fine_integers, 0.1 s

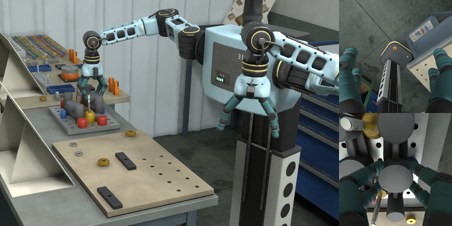R 199 -653 104, 0 0 -100, -96 28 0, 31, tips 20 -23 130, 19 24 131, -19 28 131, -19 -28 131. L 434 314 335, 0 0 -100, 57 -82 0, 112, tips 19 66 131, 19 -66 131, -19 -66 131, -19 66 131. Base. Camera 1463 1096 831, -65 -67 -35, -73 68 5
19889,-65347,10428,-18772,25130,35,3120,1997,-2292,12990,1857,2449,13081,-1857,2785,13130,-1857,-2770,13136,43371,31361,33481,-29981,-9311,4,11170,1857,6611,13104,1857,-6610,13103,-1857,-6609,13103,-1857,6615,13101,0,0,0

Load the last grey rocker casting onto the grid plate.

19728,-65158,9714,-18803,25108,32,1656,1847,346,11810,1857,-1724,10686,-1857,-1710,10629,-1857,1736,10634,43334,31549,33440,-30012,-9323,23,11170,1857,6611,13104,1857,-6610,13103,-1857,-6609,13103,-1857,6615,13101,5,5,2
